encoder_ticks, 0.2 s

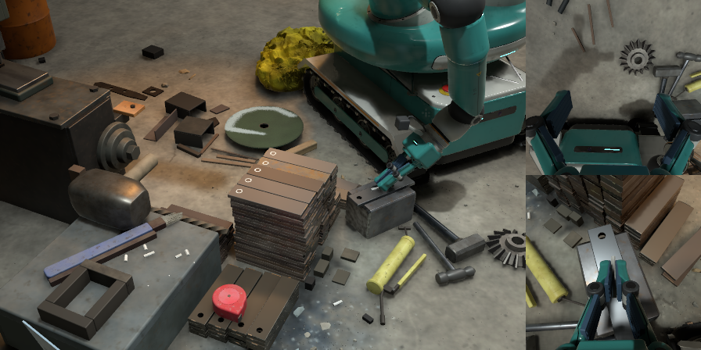R joints 11 80 114 -99 70 18, 329 -331 112, -11 -74 -67, -99 15 0, 5. L joints -23 70 64 -23 55 37, 571 -38 285, 0 0 -100, 0 -100 0, 96. Torso joints 16. Camera 1208 -979 929, -74 30 -60, 39 92 -3
2171,2964,3340,919,2841,2254,5,1788,2850,2779,1791,2679,2473,96,16

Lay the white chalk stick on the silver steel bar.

2173,2964,3340,917,2837,2253,22,1788,2850,2778,1791,2680,2473,96,16
